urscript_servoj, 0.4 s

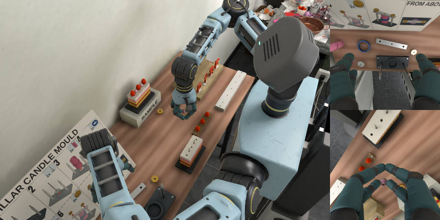R joints 112 37 -107 126 105 -75 46, 343 -77 151, -4 4 -100, 80 60 0, 0, tips 19 -6 131, 19 7 130, -19 10 131, -19 -17 131. L joints -21 121 25 119 -64 77 -55, 402 299 204, 0 0 -100, -6 -100 0, 112, tips 19 66 131, 19 -66 131, -19 -66 131, -19 66 131. Torso joints 683. Base. Camera 86 518 974, 31 -55 -78, -89 -46 -3
servoj([1.9604, 0.6518, -1.8702, 2.1913, 1.8320, -1.3092, 0.8108]) # right
rq_move(255) # right
set_thumb([0.019, -0.006, 0.131]) # right
set_index([0.019, 0.007, 0.130]) # right
set_middle([-0.019, 0.010, 0.131]) # right
set_ring([-0.019, -0.017, 0.131]) # right
servoj([-0.3677, 2.1194, 0.4297, 2.0788, -1.1200, 1.3373, -0.9636]) # left
rq_move(0) # left
set_thumb([0.019, 0.066, 0.131]) # left
set_index([0.019, -0.066, 0.131]) # left
set_middle([-0.019, -0.066, 0.131]) # left
set_ring([-0.019, 0.066, 0.131]) # left
set_torso([0.683])
set_base([0.000, 0.000, 0.0000])

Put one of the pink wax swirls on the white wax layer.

servoj([1.9320, 0.2844, -1.7976, 2.1631, 1.8254, -1.2228, 1.1585]) # right
set_thumb([0.019, -0.003, 0.130]) # right
set_index([0.019, 0.003, 0.129]) # right
set_middle([-0.019, 0.006, 0.129]) # right
set_ring([-0.019, -0.012, 0.130]) # right
servoj([-0.3667, 2.1181, 0.4295, 2.0789, -1.1195, 1.3375, -0.9642]) # left
set_middle([-0.019, -0.067, 0.131]) # left
set_base([0.000, 0.000, -0.0001])
